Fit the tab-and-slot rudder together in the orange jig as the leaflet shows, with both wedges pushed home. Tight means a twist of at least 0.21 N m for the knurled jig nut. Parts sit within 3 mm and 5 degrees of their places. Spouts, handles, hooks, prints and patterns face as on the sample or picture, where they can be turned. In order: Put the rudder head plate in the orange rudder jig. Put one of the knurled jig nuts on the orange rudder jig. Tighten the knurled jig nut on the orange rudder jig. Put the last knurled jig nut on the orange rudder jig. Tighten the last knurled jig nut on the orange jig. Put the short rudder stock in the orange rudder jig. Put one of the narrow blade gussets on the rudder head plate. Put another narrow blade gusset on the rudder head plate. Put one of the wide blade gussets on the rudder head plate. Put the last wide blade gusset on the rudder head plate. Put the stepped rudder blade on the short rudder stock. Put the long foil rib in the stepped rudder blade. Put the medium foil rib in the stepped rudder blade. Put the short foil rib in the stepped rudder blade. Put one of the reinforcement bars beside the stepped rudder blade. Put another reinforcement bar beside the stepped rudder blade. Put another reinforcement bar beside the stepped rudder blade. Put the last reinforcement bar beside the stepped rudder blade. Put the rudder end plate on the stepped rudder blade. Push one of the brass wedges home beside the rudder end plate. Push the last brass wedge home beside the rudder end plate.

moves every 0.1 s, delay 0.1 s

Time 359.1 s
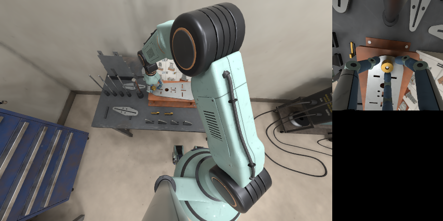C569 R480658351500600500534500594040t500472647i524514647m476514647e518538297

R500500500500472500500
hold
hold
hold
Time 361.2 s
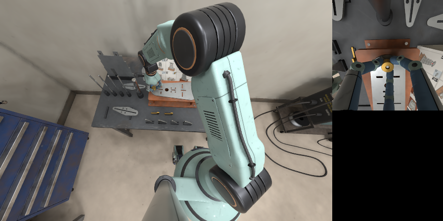C569 R480659351500600500558500581021t500481647i518503646m489514646e519538297

R501499500501508500500i475500488m513477487
R501499500501507500500i475501488m513475487
R501499500500507500500
R500500500500500500500t501519491i474503488m512473486
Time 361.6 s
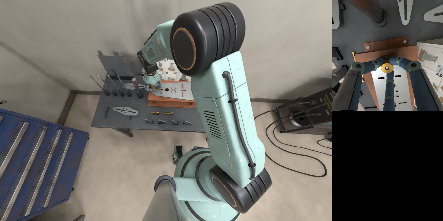C569 R480659351500600500567500575021t500481647i517503645m488514646e519538297

hold
Rt501518491i475505489m512472486
hold
hold
R501500499500506500500t501518491i474505489
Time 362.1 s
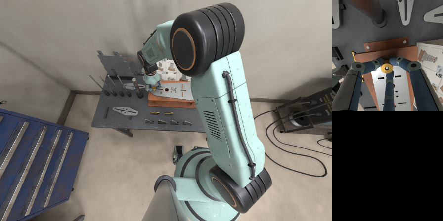C569 R480659351500600501565500576020t500481647i516504645m487514646e518538297

R501500499500511500500t501520490i473505487m514470484
R501500499500514500500t501520490i472505487
R501500499500513500500t501520489m514469483
R501500499500509500500t501521489i476498487
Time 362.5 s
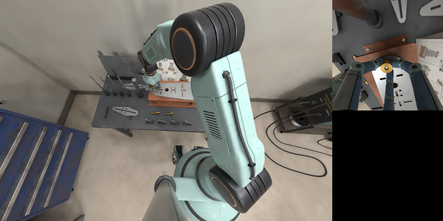C569 R480659351500600501575500566021t500480647i511512645m488514646e518538297

Rt501522489i486490491m512470484
Rt501522489i499487498
Ri500486498
R500500500500500500500i500485498
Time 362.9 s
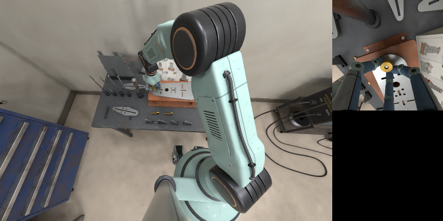C569 R480659351500600500578500562020t500479647i500516641m489512645e519538297

Rt500523488i500485497m511472485
Rt500524488i501484498
hold
Rt500522490i499490498m513481488
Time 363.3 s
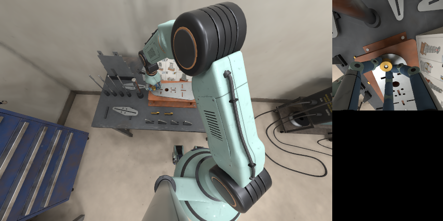C569 R481659351500600500578500562019t500478647i502515642m488508645e519538297

Rt500509497i499496499m507496496
Rt500499500i500500499m503505500
Rt500497500i502501499m500504500
Rt500495500i504501500m499505500
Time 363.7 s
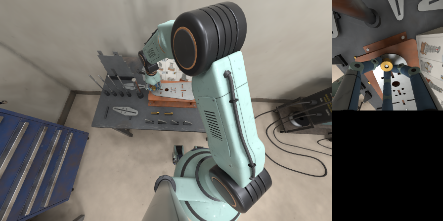C569 R481658351500600500578500562022t500477648i502517642m485508646e519538297

Rt500486499i520504503m488510500
Rt500487499i528508504m481512500
Rt500492499i528504503m484508500
Ri515500502m491502501
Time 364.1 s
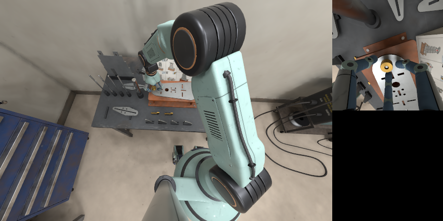C569 R480659351500600500578500562050t500464647i522521645m473518646e519538297

Ri505497501
Rm500498500
Ri499498500m501499500
hold
Ri500499500
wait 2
R499492500500501500500
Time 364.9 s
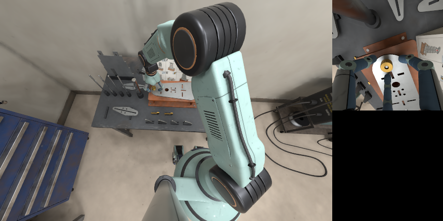C569 R480659351500600500578500562057t500463647i531518646m469518647e519538297

R501482500t500503500i497498500m503498500
R517480502500499500500t500505500i496497500m504497500
R537483505500498500500m504498500
R551485507500497500500t500505500i496498500m504498500
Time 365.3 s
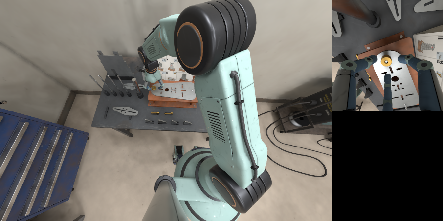C569 R483653352500600501578500562052t500466647i530517646m471517647e522534295

R556485507500497500500t500504499i495497499m506497499
R558485507500497500500t500502500i498499500m502499500
R558485508500497499500t500505499i493496498m507496498
R558485508500497499500t500500501i501500501m499501501
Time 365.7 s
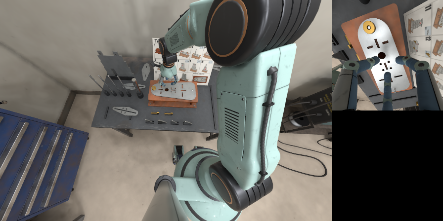C569 R506646355499600501576500565042t500471646i525514646m476514646e534527293

R557486508499497499500
R558486508499497499500i503502501m497502501
R558485508500497500500t500499500
R558488508500497500500
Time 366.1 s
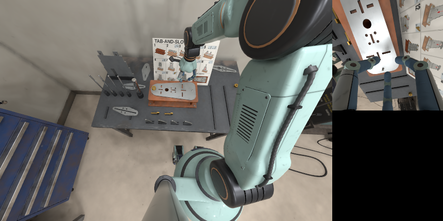C569 R532640358499600500573500569042t500471647i525514647m475514647e546523291

R558492508500497499500
R558500509500497499500
R559507508500497499500
R558514508500496499500
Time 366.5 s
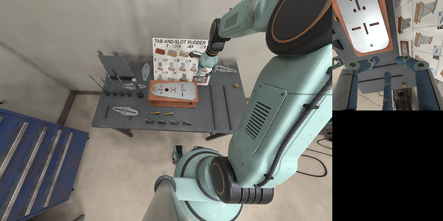C569 R557636362499600500569501572043t500471647i525515647m475515647e556523291

R556521508500496499500
R554524508500497499500
R554525508501497499500
R554525508501497499500
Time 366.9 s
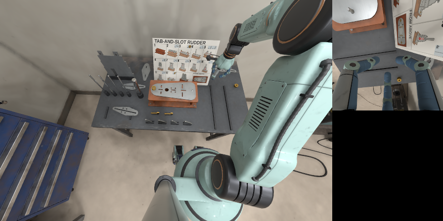C569 R582644365499600500565501576043t500471647i525515647m475515647e567530297

R554526507500497499500
R554526507500497499500
R554526508501497500500
R554526508501497500500
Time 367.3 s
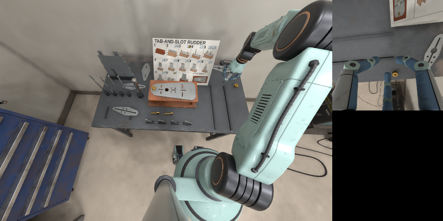C569 R606656369500600500562501579043t500471647i526515647m475515647e579541304

R553525507500497499500
R548524507500497499500
R541522506501498499500
R527519504501499499500
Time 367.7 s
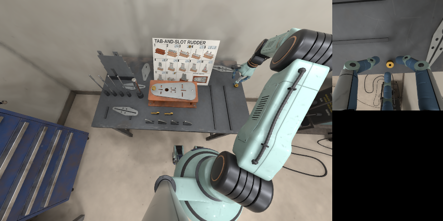C569 R628667372499600499558501581043t500471647i525515647m475515647e592557308

R512517502
R502511501
hold
hold
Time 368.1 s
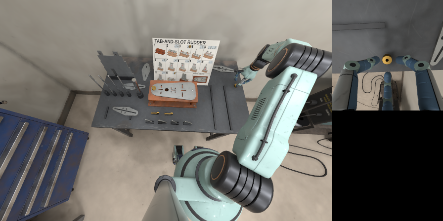C569 R636674373500600500557500582043t500471647i525515647m475515647e597566310

hold
R500506499500499500500
R500513499
R500516499
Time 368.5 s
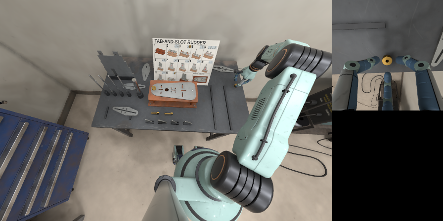C569 R636676373500600500556500583043t500471647i525515647m475515647e597566310

R500515499500499500500
R500513499
R500510500
R500505501
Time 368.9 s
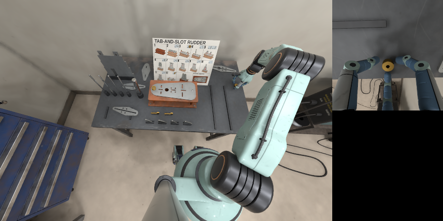C569 R636682372500600500556500583043t500471647i525515647m475515647e597570311

hold
hold
Rt500505500i496497500m505497500
hold
Rt500505500i496497500
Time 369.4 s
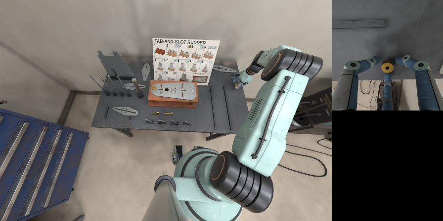C569 R636682373500600500556500583039t500473647i524514647m477514647e597571311

Rt500505500i495498500m505497500
Rt500505500i495498500m505497500
Rt500505500i495498500
Rt500505500i496497500m505497500
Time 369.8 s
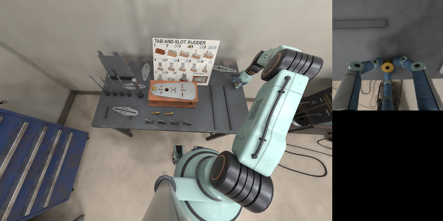C569 R636682373500600500556500583027t500479647i519511647m482511647e597571311

Rt500500499i495497500m501499500
Rt500503498i496497498m505497497
Rt500507497i492496496m509494495
hold
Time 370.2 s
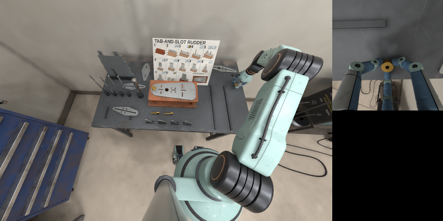C569 R636682373500600500556500583024t500479647i517509647m483510647e597571311

hold
hold
R499490499i493496496
R497481499500497500500
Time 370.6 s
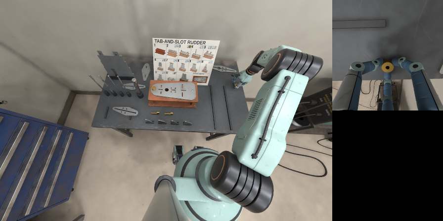C569 R636682372500600500556500583023t500480647i517510647m483510647e597571311

R489482497500488500500
R480489495500479500500
R472490493500472500500t500508497i491495496m509494495
R468489491500467500500t500509496i490495495m510493494
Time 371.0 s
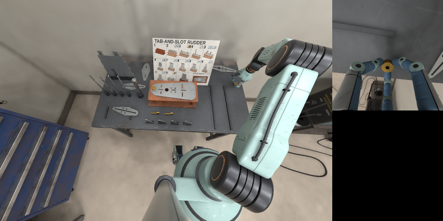C569 R630676371500600500536500593023t500480647i517510646m483510647e594563310

R466488490500464500500i490494495m511493494
R466488490500464500500
R466489491500464500500
R466489491499464500500m510493495
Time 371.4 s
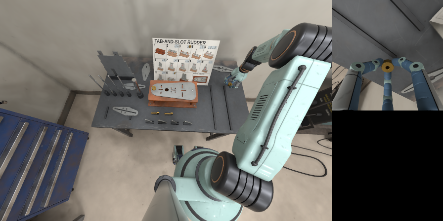C569 R615671367500600501484499599022t500481646i517509646m484510646e586552308

R465489491499464500500
R465488491500464500500
R466488491500464500500
R466489490499464500500
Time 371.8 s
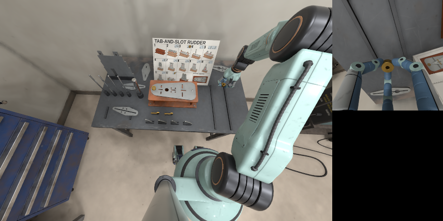C569 R600666363500600501435500576022t500481646i517509646m484510646e578542305

R465489491499464501500
R466488491500464501500
R466488491500464500500
R466489490500464500500
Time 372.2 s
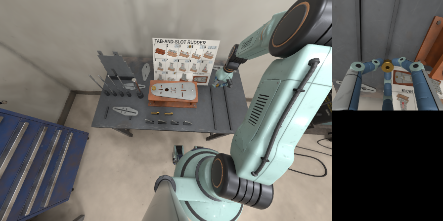C569 R585661359500600500405500530022t500481646i517509646m484510646e570535301

R466489491500464500500
R466488491500464500500
R466489491499465501500
R466489491499464501500i489495495m510492495
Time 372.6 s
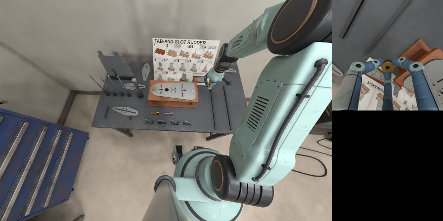C569 R570656355500600501403501477022t500481646i517509646m484510646e562529297

R466489491500464500500
R466489491500465500500
R468489491500467500500
R472490492500470501500
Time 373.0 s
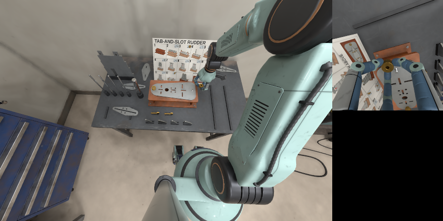C569 R555651351500600500428500430022t500481646i516510646m483510646e555524292

R476492493500474501500
R481495495500480500500
R489504497499488500500
R496511499
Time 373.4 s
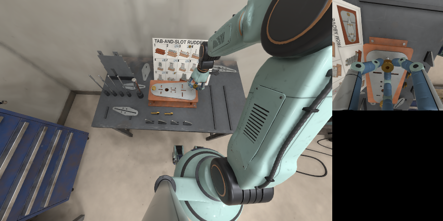C569 R546648348500600500457500410022t500481646i516510646m483510646e551521289

R499509500500499501500
hold
hold
hold
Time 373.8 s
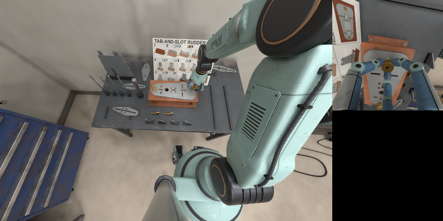C569 R545651348499600500459500409022t500481646i516510646m483510646e551523291

R500500501
R500502501
R500505501
R499506501
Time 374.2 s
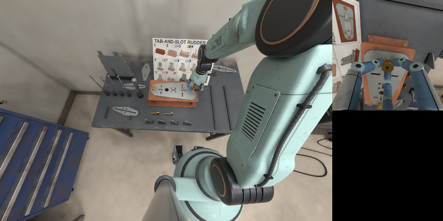C569 R545652348499600500459500409022t500481646i516510646m483510646e551523291

R499505500
R500505500
R500506500
R500506500
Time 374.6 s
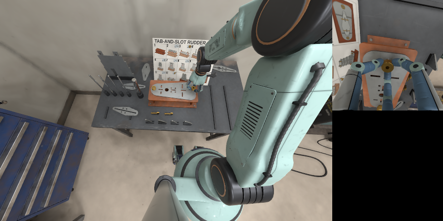C569 R545655348499600500459500409022t500481646i516510646m483510646e550524293

R500506500
R501505500
R501505500t500509496i491494495m511493495
hold
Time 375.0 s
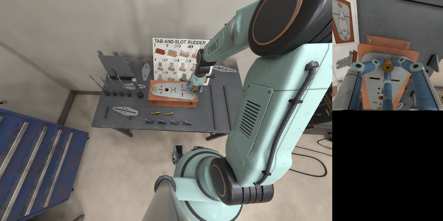C569 R545657348499600500459500409022t500481646i516510646m483510647e550525294

R500500500
hold
R501500500
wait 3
R501500500500504499500
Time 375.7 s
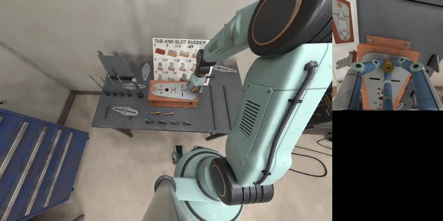C569 R545657348499600500459500409022t500482646i516510646m483510647e550526294

R501500500500522499500
R501500500500538500500t500506497i493495497m509494496
R501500500499530500500t500502499i498498499m503498499
Rt500499500i501501500m499500500
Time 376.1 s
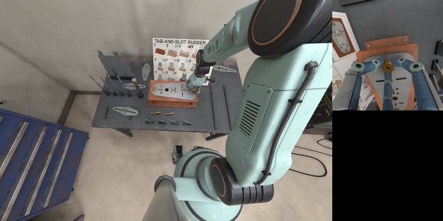C569 R545657348500600500430500429023t500482646i516510646m483511647e550526294

R501501500500502500500t500497500i502502500m497501500
Rt500495500i504503500m495502500
R500500500t500488500i510506500m489505499
Rt500490500i509504500
